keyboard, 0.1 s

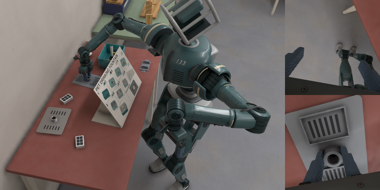R -340 1247 1446, 1 100 0, 35 0 93, 33. L 137 927 674, 0 100 0, -56 0 83, 110. Base. Camera 1268, 2 70 72, 100 -3 0

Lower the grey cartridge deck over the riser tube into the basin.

R> r6 x33
